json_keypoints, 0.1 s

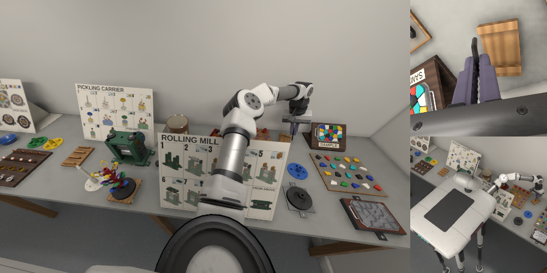R 817 -360 970, -9 -25 -96, 31 91 -27, 5. Base. Head 9 46. Camera 250 12 1458, 69 10 -72, 15 -99 0
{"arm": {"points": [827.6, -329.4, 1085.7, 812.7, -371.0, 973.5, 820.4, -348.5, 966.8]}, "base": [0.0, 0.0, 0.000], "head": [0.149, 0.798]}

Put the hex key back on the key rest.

{"arm": {"points": [826.5, -330.0, 1073.0, 812.4, -371.9, 960.6, 820.5, -347.8, 953.7]}, "base": [0.3, 0.1, 0.000], "head": [0.147, 0.798]}
